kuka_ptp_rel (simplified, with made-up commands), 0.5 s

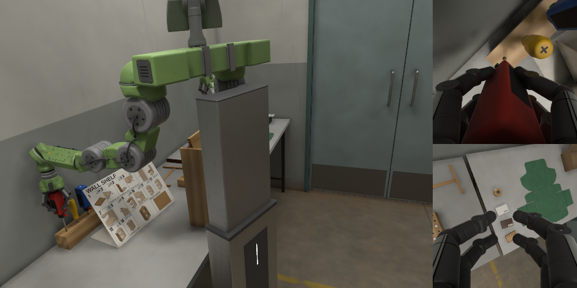R joints 35 25 78 29 45 -127 95, 577 -545 523, 41 -29 -87, 2 -94 33, 21, tips 19 -19 147, 18 19 147, -18 19 147, -18 -18 147. L joints 21 25 45 24 38 -115 84, 594 398 200, 0 0 -100, -38 -93 0, 22, tips 20 18 145, 18 -20 146, -18 -16 145, -18 15 144. Torso joints 819. Base. Camera -719 696 862, 67 -66 -35, -72 -69 -8

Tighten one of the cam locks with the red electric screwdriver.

R: PTP_REL {A1 0.12, A2 -0.23, A3 0.29, A4 0.09, A5 0.20, A6 -0.17, A7 0.04}
L: PTP_REL {A1 3.26, A2 -18.25, A3 25.47, A4 6.08, A5 10.60, A6 -14.81, A7 -0.29}
L: GRIP(6.9)
